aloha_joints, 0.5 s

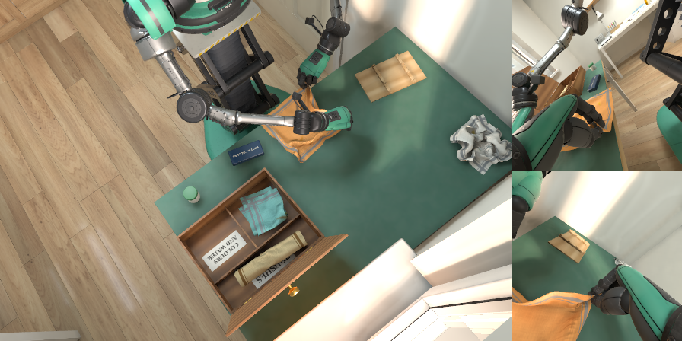R joints 54 10 -69 64 -97 40 137, 516 132 871, 8 24 -97, 24 94 25, 0, tips 14 47 123, 25 50 126, 3 44 124, -10 43 56, -22 42 51. L joints -9 53 -17 121 87 -54 -62, 310 134 869, 6 -24 -97, -17 95 -25, 0, tips 13 -44 123, 24 -51 124, 6 -54 125, -10 -43 56, -22 -42 51. Torso joints 334. Base. Camera 951 -352 2203, -34 11 -93, 59 80 -12
[-0.159, 0.927, -0.291, 2.110, 1.520, -0.942, -1.080, 0.00, 0.013, -0.044, 0.123, 0.024, -0.051, 0.124, 0.006, -0.054, 0.125, -0.010, -0.043, 0.056, -0.022, -0.042, 0.051, 0.951, 0.179, -1.203, 1.121, -1.685, 0.699, 2.382, 0.00, 0.014, 0.047, 0.123, 0.025, 0.050, 0.126, 0.003, 0.044, 0.124, -0.010, 0.043, 0.056, -0.022, 0.042, 0.051, 0.334, 0.000, 0.000, 0.000]

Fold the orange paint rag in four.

[-0.237, 0.956, -0.213, 2.024, 1.639, -0.949, -1.249, 0.00, 0.017, -0.059, 0.117, 0.022, -0.044, 0.121, 0.005, -0.046, 0.121, -0.010, -0.044, 0.056, -0.021, -0.041, 0.051, 0.947, 0.028, -1.212, 0.933, -1.676, 0.654, 2.312, 0.00, 0.017, 0.065, 0.115, 0.021, 0.038, 0.121, 0.005, 0.038, 0.120, -0.010, 0.043, 0.056, -0.021, 0.041, 0.052, 0.334, 0.000, 0.000, 0.000]
